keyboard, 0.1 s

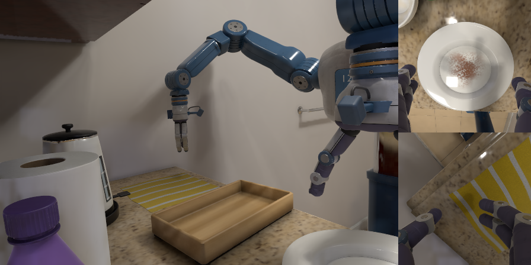R -68 180 951, 1 100 -1, 0 -1 -100, 51, tips 0 -40 146, 12 28 147, -12 28 147. L 205 140 309, 0 100 0, -58 0 81, 126, tips 0 75 145, 12 -74 147, -12 -74 147. Camera 302, -1 14 99, 100 6 0

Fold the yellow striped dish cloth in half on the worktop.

R> a5 f3 s3 e3 x14 thumb 0 4 0 index 0 -2 0 middle 0 -2 0
